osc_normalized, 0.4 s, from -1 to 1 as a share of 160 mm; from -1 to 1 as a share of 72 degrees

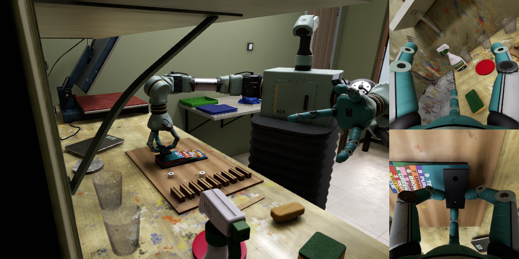R 501 -354 63, -2 2 -100, 59 -81 -3, 37, tips 0 -26 133, 26 15 132, -20 12 132. L 541 198 287, 91 -40 -8, -41 -90 -16, 142, tips 0 82 147, 71 -41 147, -71 -41 147. Base. Camera 1116 298 445, -74 -59 -32, -62 78 -1

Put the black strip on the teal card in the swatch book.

[0.002, 0.002, -0.008, 0.000, 0.000, 0.000, 0.70, 0.000, 0.000, 0.000, 0.000, 0.000, 0.000, 0.000, 0.000, 0.000, 0.000, -0.001, 0.000, 0.000, 0.000, 0.000, -1.00, 0.000, 0.000, 0.000, 0.000, 0.000, 0.000, 0.000, 0.000, 0.000, 0.000, 0.000, 0.000]
